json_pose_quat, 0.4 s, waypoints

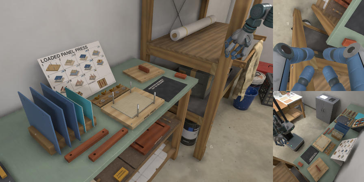R 575 -297 271, 29 -17 -94, 86 -39 34, 30, tips 0 -24 157, 24 0 157, 0 25 158, -24 0 158. Base. Camera 487 870 666, 44 -72 -54, -84 -54 2
{"arm": {"position": [0.575, -0.297, 0.271], "rotation": [0.153, 0.830, 0.530, 0.080], "gripper": 0.030, "thumb": [0.000, -0.024, 0.157], "index": [0.024, 0.000, 0.157], "middle": [0.000, 0.025, 0.158], "ring": [-0.024, 0.000, 0.158]}, "base": [0.000, 0.000, 0.000]}

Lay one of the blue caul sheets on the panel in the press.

{"arm": {"position": [0.576, -0.297, 0.270], "rotation": [0.152, 0.831, 0.530, 0.079], "index": [0.025, 0.000, 0.158], "ring": [-0.025, 0.000, 0.158]}, "base": [0.000, 0.000, 0.105]}
